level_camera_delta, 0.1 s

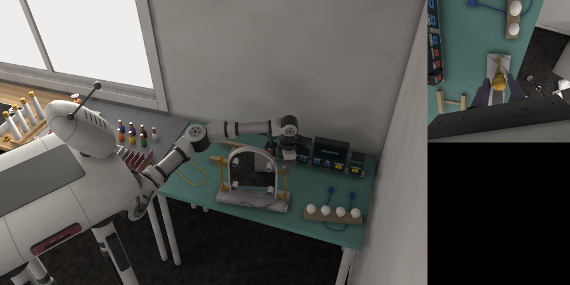R 218 1179 1173, 0 100 0, 5 0 -100, 37. Base. Camera 1415, -5 66 75, 100 8 0

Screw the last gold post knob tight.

R501500499500435500500 B500500500
